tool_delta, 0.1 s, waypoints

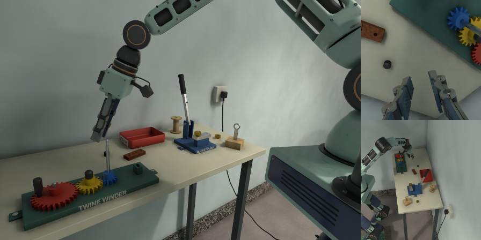R -216 204 556, -38 93 0, -2 -1 -100, 30. Camera 316, 1 27 96, 100 -5 0

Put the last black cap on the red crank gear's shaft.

R504458526508499517508
